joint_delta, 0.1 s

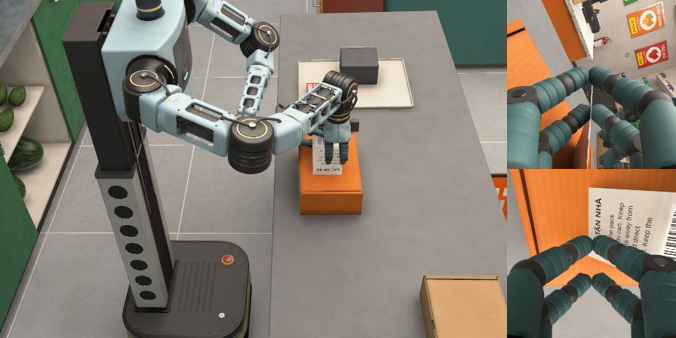R joints 84 35 -92 91 85 -85 -35, 502 -134 996, -1 0 -100, -2 100 0, 0, tips 18 -6 132, 19 8 132, -19 8 131, -19 -8 131. L joints 55 9 -108 99 -35 -100 -96, 478 -36 1004, 100 -1 -4, 3 -35 94, 0, tips 19 4 130, 19 -9 130, -19 -7 131, -19 6 131. Torso joints 783. Base. Camera 420 -1313 2070, -8 72 -68, 100 6 -5

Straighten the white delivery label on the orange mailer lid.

R499500501501501501501500t500504498i500494498m500495498r500505498 L524483479494536483373500t500499499i500503498m500504498r500495498 B500500500
